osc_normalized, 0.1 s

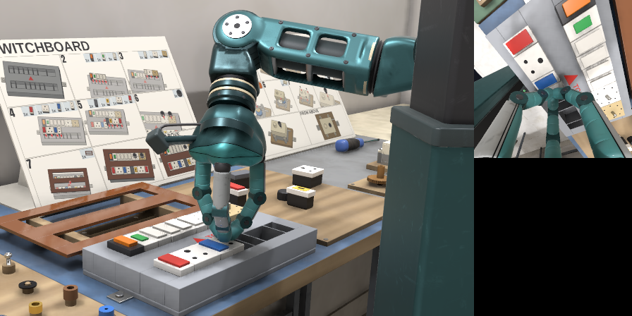R 117 253 54, 0 -1 -100, 97 -26 1, 0, tips 0 -8 151, 6 4 151, -6 3 151. Base. Camera -674 336 340, 97 -11 -23, -11 -99 4

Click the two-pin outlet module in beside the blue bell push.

[0.032, -0.006, 0.067, 0.037, -0.010, 0.028, 0.53, 0.000, -0.009, 0.000, 0.010, 0.008, 0.000, -0.009, 0.008, 0.001, 0.000, 0.000, 0.000]
